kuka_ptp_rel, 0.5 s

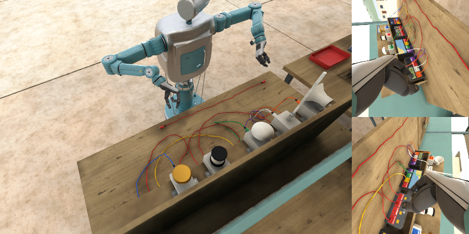R joints 125 92 -109 137 58 -44 -22, 495 -338 201, 69 -35 -63, 45 89 -1, 13, tips 15 27 125, 15 66 126, 6 43 74. L joints 100 93 -85 136 58 -41 -23, 498 341 201, 71 34 -62, -44 90 0, 12, tips 15 -28 124, 15 -66 126, 6 -43 74. Torso joints 238. Base. Camera 1092 -577 995, -54 22 -81, 47 88 -7

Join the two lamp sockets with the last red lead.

R: PTP_REL {A1 -1.17, A2 -1.64, A3 -0.73, A4 0.47, A5 -7.58, A6 -2.68, A7 8.91}
L: PTP_REL {A1 -0.85, A2 -2.17, A3 -0.66, A4 0.50, A5 -8.10, A6 -3.64, A7 9.10}
L: GRIP(13.1)
L: SET_thumb({thumb_x 0.1, thumb_y 1.1, thumb_z 0.0})
